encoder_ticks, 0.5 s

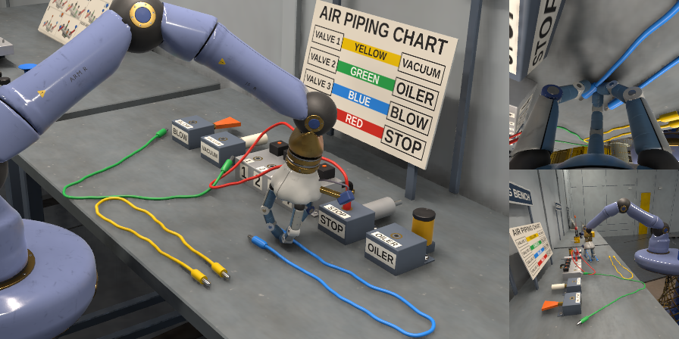R joints -31 54 -33 80 42 66 134, 568 146 15, -14 18 -97, -85 -53 2, 8, tips 0 -14 145, 8 8 144, -3 9 142. Torso joints 530. Base. Camera 272 -1147 714, 17 90 -40, 98 -18 1
1698,2658,1670,2959,2525,2799,3568,8,0,-14,145,8,8,144,-3,9,142,530,0,0,2048

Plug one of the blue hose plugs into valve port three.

1695,2645,1666,2960,2518,2811,3574,31,0,18,124,-23,-14,113,23,-14,113,530,0,0,2048
